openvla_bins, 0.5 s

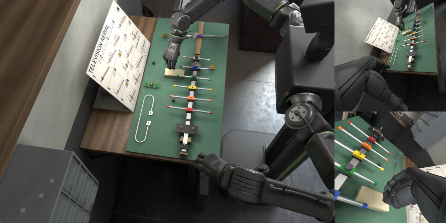R 30 -212 1313, 1 49 87, -41 80 -44, 8, tips 12 30 104, 20 51 105, 5 51 105, -8 34 50, -18 33 45. L 137 177 840, 3 50 87, 58 70 -42, 81, tips 13 10 103, 18 -89 104, 3 -90 105, -11 -90 102, -24 -88 86. Base. Camera 1122, -2 -50 -87

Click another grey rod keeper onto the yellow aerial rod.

176 179 98 128 128 128 0 128 128 128 128 128 128 128 128 128 128 129 127 128 129 127 128 128 128 128 128 128 255 128 128 128 128 128 128 128 128 128 128 128 128 128 128 128 128 128 128
